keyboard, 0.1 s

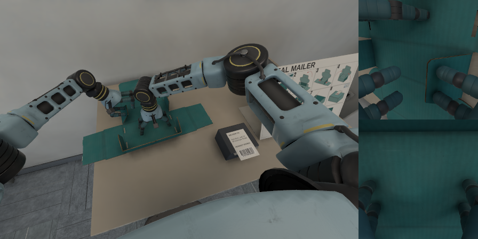R -112 553 361, 0 100 1, -94 1 -35, 112, tips 18 -64 131, 19 66 131, -19 67 130, -19 -64 131. L -229 512 426, 48 86 17, -80 51 -31, 39, tips 19 28 113, 19 -27 112, -19 -27 112, -19 27 112. Base. Head -20 54. Camera 567, 0 81 58, 100 0 0

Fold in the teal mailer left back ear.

R> x2 index 0 -1 1 middle 0 -1 1 L> d6 f12 w2 k1 j3 thumb 0 -1 -1
